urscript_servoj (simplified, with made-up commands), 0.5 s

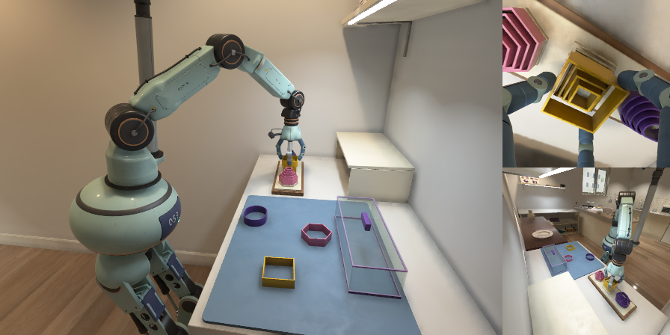R joints -42 48 76 -5 52 -44, 441 411 93, 0 0 -100, 1 100 0, 71, tips 0 -42 147, 38 22 146, -39 22 146. Torso joints 300. Base. Camera 476 -740 525, -16 91 -38, 99 17 -2
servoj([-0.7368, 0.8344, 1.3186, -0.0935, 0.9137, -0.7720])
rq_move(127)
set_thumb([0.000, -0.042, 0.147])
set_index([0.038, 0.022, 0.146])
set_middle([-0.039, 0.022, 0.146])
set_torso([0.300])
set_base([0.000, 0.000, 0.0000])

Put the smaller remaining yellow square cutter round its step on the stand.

servoj([-0.7324, 0.8563, 1.3010, -0.0852, 0.9211, -0.7957])
rq_move(153)
set_thumb([0.000, -0.036, 0.146])
set_index([0.028, 0.017, 0.144])
set_middle([-0.028, 0.016, 0.145])
set_base([0.000, 0.000, 0.0001])
